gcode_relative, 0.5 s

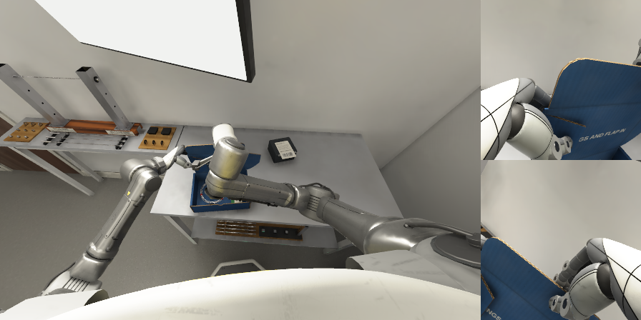R 548 16 1072, 38 0 -93, 92 7 38, 2, tips 17 39 134, 26 57 136, 7 56 136, -11 56 132. L 564 118 964, 1 -75 -66, -99 9 -11, 10, tips 17 -39 132, 24 -65 134, 7 -65 133, -11 -65 132. Base. Head -6 53. Camera 129 -7 1533, 60 -7 -80, -11 -99 0

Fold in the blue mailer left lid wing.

T1 G91 G1 X0.6 Y-85.5 Z13.6 A2.1 B0.7 C1.6 S32.8
T1 M100 (thumb) -2.9 -14.6 0.6
T1 M100 (index) -0.2 23.7 -2.0
T1 M100 (middle) 0.0 17.9 0.9
T1 M100 (ring) 0.0 16.8 -0.2
T2 G91 G1 X-7.8 Y47.0 Z12.2 A3.0 B-1.8 C-2.0 S50.8
T2 M100 (thumb) -3.9 27.3 1.4
T2 M100 (index) 1.0 -18.3 0.9
T2 M100 (middle) 0.0 -16.8 1.7
T2 M100 (ring) 0.1 -17.3 0.0
